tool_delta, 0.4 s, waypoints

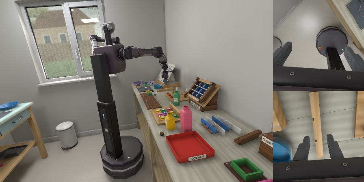R 319 452 1658, 0 100 0, 4 0 -100, 35. L -240 146 1911, 0 100 0, 80 0 -60, 110. Base. Camera 552, -3 30 95, 99 10 0

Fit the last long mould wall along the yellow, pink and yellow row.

R500497570500500499500 L500500500500500500500 B500500500
